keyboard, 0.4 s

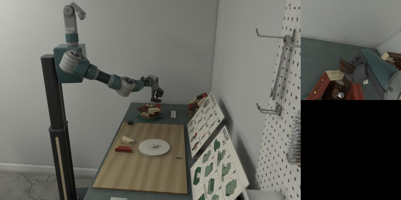R 37 664 1805, -14 98 11, 58 -1 81, 17, tips 15 24 124, 15 68 125, 6 45 63, -10 43 56, -22 42 51. Base. Camera 1648, 0 35 94, 100 0 0

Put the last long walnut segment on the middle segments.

> a1 f10 s3 k1 e1 x15
